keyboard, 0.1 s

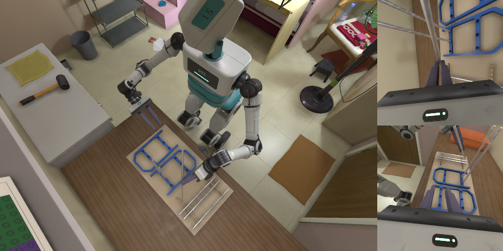R -173 989 467, 58 59 -56, -69 0 -72, 34. L -12 998 159, -64 72 -26, 48 64 59, 8. Base. Camera 1162, 1 91 42, 100 -1 0

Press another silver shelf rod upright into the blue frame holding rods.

L> w1 i9 q7 j3 x8
